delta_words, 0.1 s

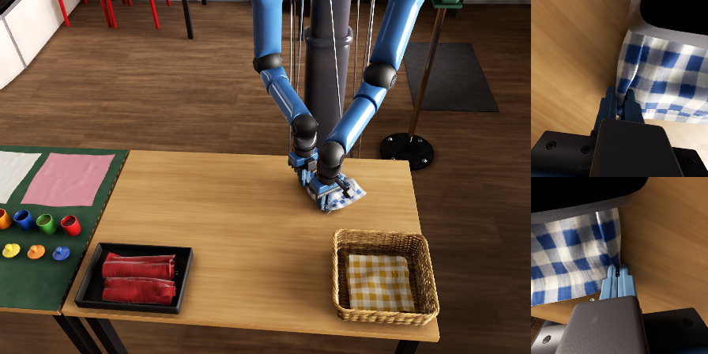R 91 1135 1084, 0 100 -7, -87 -3 -49, 3. L 148 1134 978, -5 100 3, 87 2 49, 13. Base. Camera 1156, -2 72 70, 100 3 0

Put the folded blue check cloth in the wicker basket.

R right 0 tipaway 0 close 2 L right 1 up 6 tipright 1 open 20 B500500500
